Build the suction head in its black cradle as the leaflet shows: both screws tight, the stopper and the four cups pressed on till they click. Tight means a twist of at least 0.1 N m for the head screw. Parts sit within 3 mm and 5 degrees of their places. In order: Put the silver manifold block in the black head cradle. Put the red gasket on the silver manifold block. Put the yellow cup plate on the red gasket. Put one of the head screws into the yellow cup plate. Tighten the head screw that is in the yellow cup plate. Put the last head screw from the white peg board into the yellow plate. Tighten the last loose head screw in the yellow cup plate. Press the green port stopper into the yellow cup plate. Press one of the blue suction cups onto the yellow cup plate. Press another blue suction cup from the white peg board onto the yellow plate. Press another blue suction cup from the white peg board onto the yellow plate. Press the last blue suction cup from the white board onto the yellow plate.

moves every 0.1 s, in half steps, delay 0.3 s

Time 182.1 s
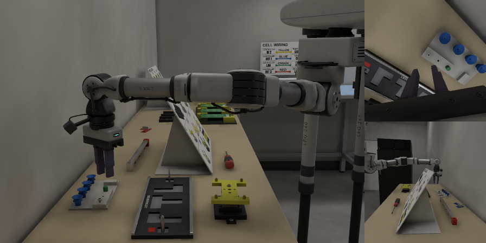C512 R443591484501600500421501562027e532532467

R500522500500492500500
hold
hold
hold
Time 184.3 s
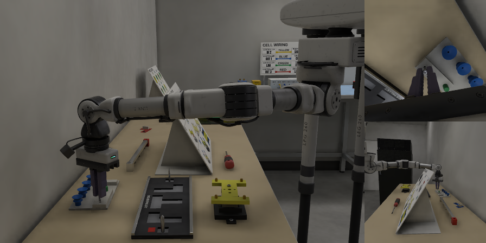C512 R441600483500600500414500551009e530535468

R586468482501470498500e571476437
R600488482501468498500
R607500482501468498500
R609500482502470499500
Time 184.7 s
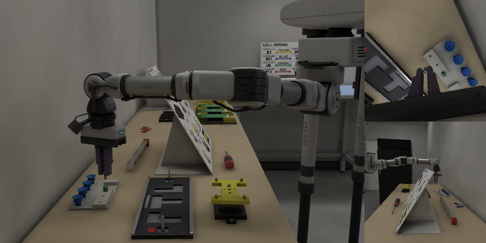C512 R450586482499600499407499535009e541527459

R609500482502472499500
R609502482501472498500
R609502480501470498500
R607502480501470498500
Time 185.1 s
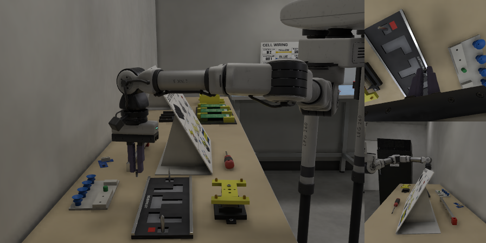C512 R470585478499600499401500516009e556524449

R607502482501470498500
R609500482501470498500
R609502482502470501500
R603504481502472501500e607498495
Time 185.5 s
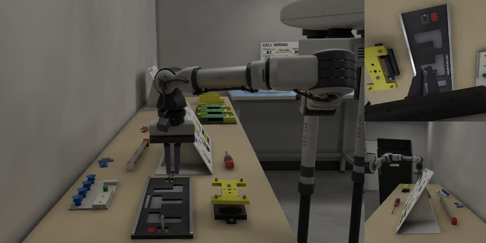C512 R496585474500600499400500491009e583518440

R585508484501474498500
R565516489501478498500
R541524493500482500500
R522528496500488500500
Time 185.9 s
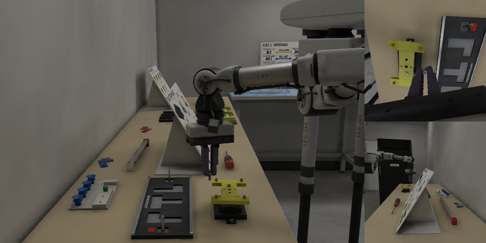C512 R519585470499600500405499470009e605517439

R509520498501494498500
hold
R500500500
hold
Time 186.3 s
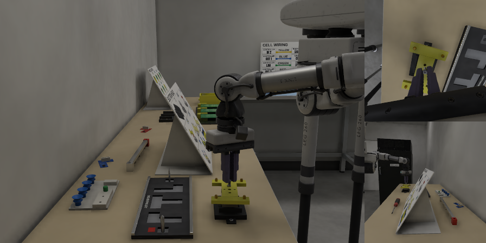C512 R527590469500600500409500459009e611518440

hold
R500504500
R498508499
R498510499
R498510499
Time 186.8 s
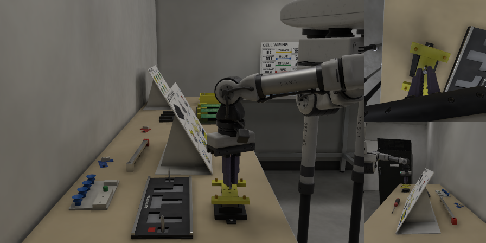C512 R527591469501600500409500459009e611518440

R498510499
R500510500
R500510500
R500510500
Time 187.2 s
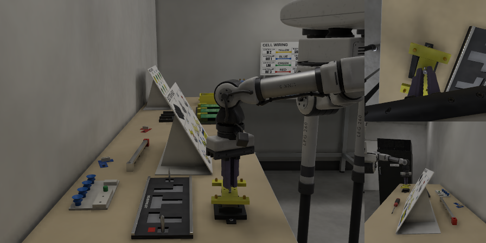C512 R527593469501600500409500459009e611518439

R500510500
R500510500
R500510500
R500500500
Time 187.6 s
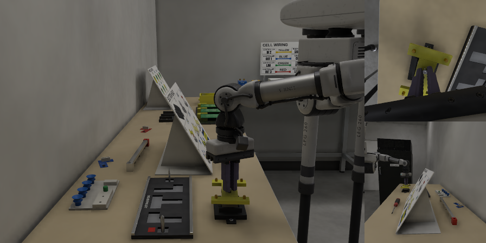C512 R527595469501600500409500459009e610520439

hold
hold
hold
hold
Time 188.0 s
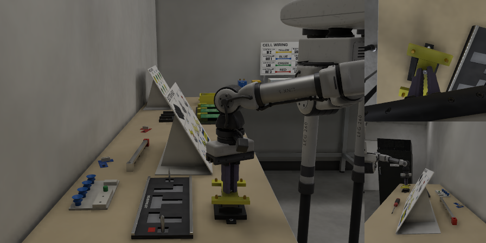C512 R527596469501600500409500459009e610520439

hold
R500500500500546500500
R500500500500592500500
R500500500500606500500
R500500500501606498500
R500500500501608498500
R500500500500608500500e502528494
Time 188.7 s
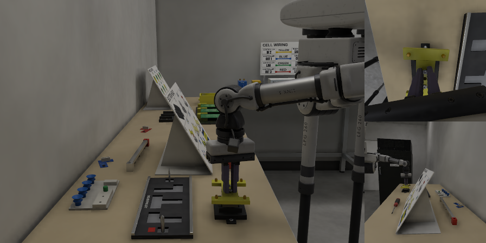C512 R527596469500600500400500491009e610522438

R500500500500608500500
R500500500501608498500
R500500500499608498500
R500500500498608499500
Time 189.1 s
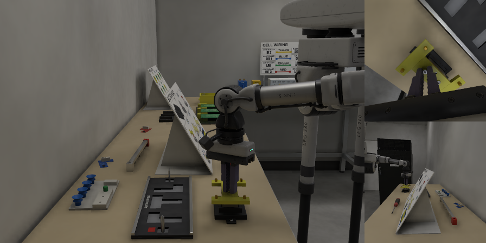C512 R527596469500600500432500573009e611528437

R500502500500608500500
R500502500501610498500
R500500500501610498500e501522496
R500500500501608498500
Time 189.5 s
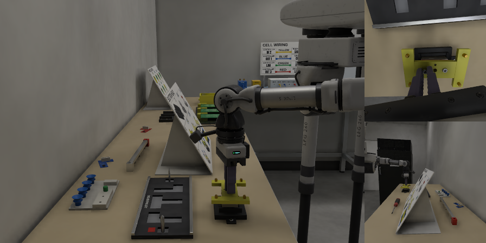C512 R527596469500600499507501600009e611531436

R500500500501608498500
R500500500501608498500
R500500500501608498500
R500500500501608498500
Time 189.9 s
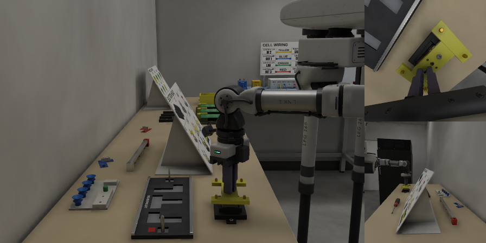C512 R527596469500600500578500563009e611535436

R502500501501608498500
R502502501498608499500
R500502500498608499500
R500500500501608498500e496516499
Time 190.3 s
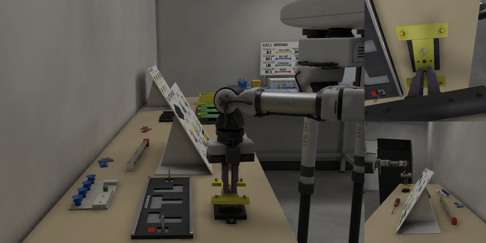C512 R526596469501600500600499497009e610537435

R500500500501610498500
R500500500501610498500
R500500500499608498500
R500502500498600499514
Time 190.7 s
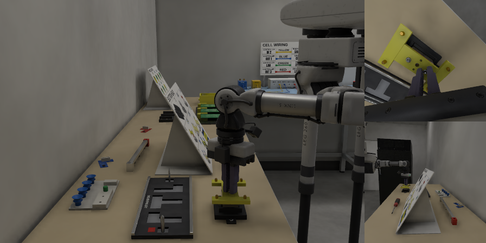C512 R527596469500600500558500419009e610541435

R500502500500564500508
hold
hold
R500500500500500500500
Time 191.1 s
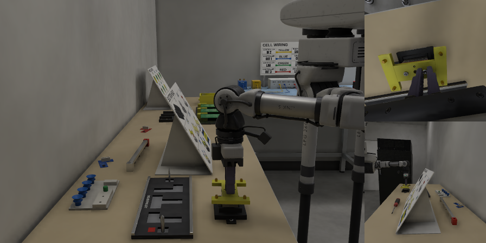C512 R527596469500600499487500401009e610542435

hold
hold
hold
R500500500500454500500
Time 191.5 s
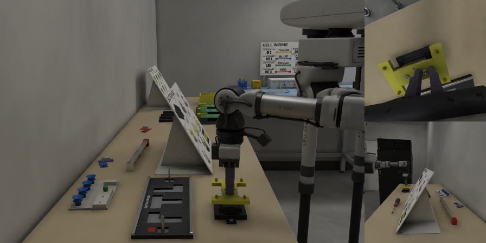C512 R527596469500600500482500402017e610542435

R500500500500410500500
R500500500500394500500e500494500
R500498500499392502500
R500498500499392502500
R500500500499392502500
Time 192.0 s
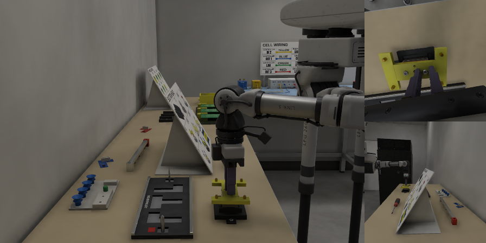C512 R527596469501600500515499401017e610541435

R500502500500392500500
R500500500500392500500e502494499
R500498500499392502500
R500500500499392502500
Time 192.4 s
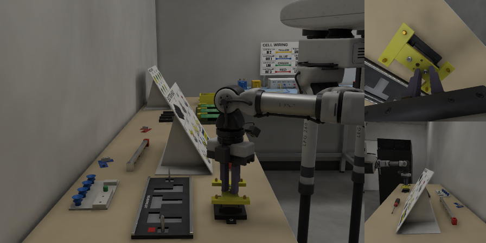C512 R527596469501600499588499452017e610538435

R500500500499392502500
R500500500501392502500
R500500500501392502500
R500500500499392502500
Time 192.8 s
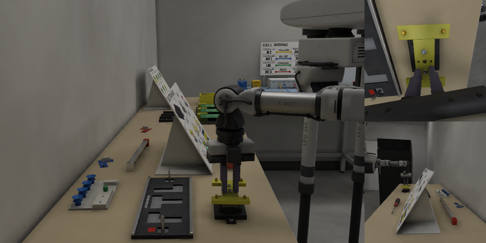C512 R527596469501600499595500531017e610536436

R500500500500392500500
R500500500500392500500
R500500500499392502500e499490502
R500500500499392502500
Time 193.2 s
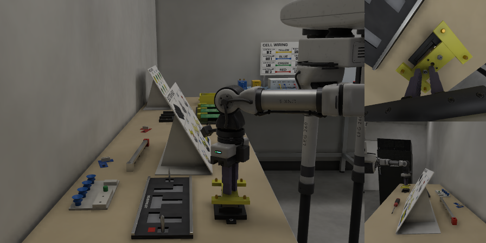C512 R527596469500600499543500590017e611532436

R500500500499392502500
R500500500499392502500
R500500500500392500500
R500500500500392500500
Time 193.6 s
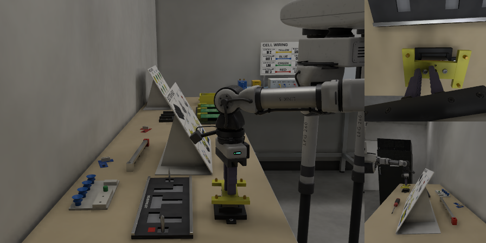C512 R527596469501600499463501593017e610529437

R500500500499394502500
R500500500499394502500
R500500500499392502500
R500500500499392502500e501484504
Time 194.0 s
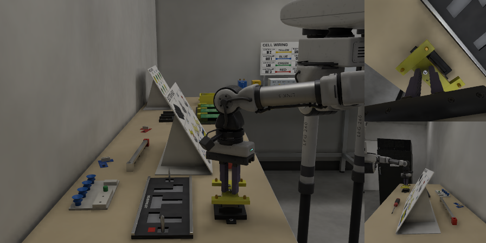C512 R527596469501600499411501546017e610525437

R500498500499392502500
R500500500502400501500
R499500502502438501500
R500500500500478500500
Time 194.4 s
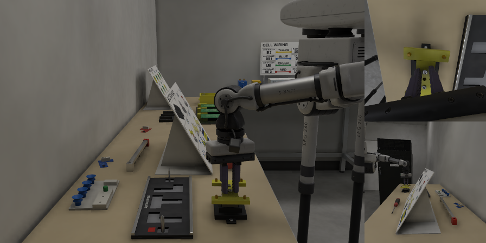C512 R527596469500600499409500458017e610519439

hold
R500500500500500500482
hold
hold
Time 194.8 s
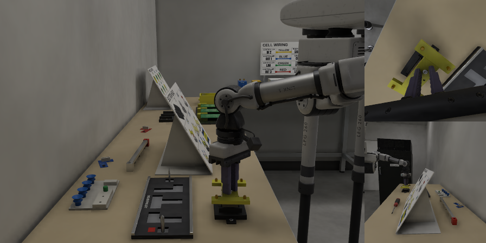C512 R527596469500600500431500427017e610518439

hold
hold
hold
hold
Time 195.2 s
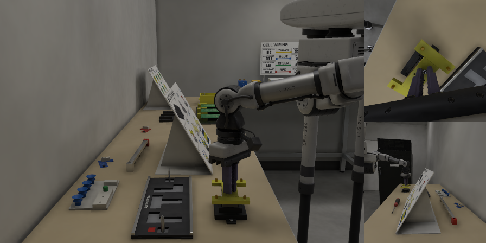C512 R527596469500600500431500427009e610518439

hold
R500500500500544500500
R500500500500590500500
R500500500501606498500
R500500500501608498500
R500500500500608500500
R500500500500608500500e504528493
